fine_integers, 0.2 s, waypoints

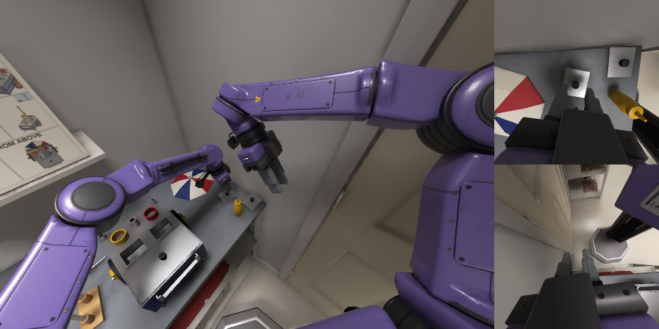R 372 -147 345, -41 -41 -81, -71 71 0, 23. L 616 -20 77, 9 -19 -98, -90 -44 0, 35. Base. Head -12 43. Camera 131 -17 655, 72 -15 -68, -21 -98 0
37232,-14670,34470,9738,-23537,3139,2285,61629,-1972,7652,25588,-15945,2661,3490,0,0,0,-2085,7512

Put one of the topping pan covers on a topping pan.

37251,-14691,34459,9738,-23537,3135,2284,61732,-2005,5435,25587,-16119,2729,3490,3,0,-1,-2090,7511
